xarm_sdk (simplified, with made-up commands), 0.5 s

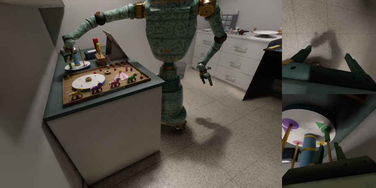R 397 -787 905, -16 -58 -80, 97 -26 0, 34. L -124 393 538, 8 46 -89, 84 45 31, 110. Base. Camera 1197 164 1233, -77 -31 -55, -33 94 -6
right.set_servo_cartesian([396.7, -787.3, 905.5, -179.9, 37.1, 74.9])
right.set_gripper_position(266)
left.set_servo_cartesian([-124.4, 392.7, 538.3, 160.8, -20.3, 125.0])
left.set_gripper_position(850)
base.move(0.0, 0.0, 0.0)

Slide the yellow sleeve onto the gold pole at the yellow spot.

right.set_servo_cartesian([396.1, -787.4, 973.7, -179.8, 37.2, 74.9])
left.set_servo_cartesian([-124.3, 392.8, 538.2, 160.9, -20.3, 124.9])
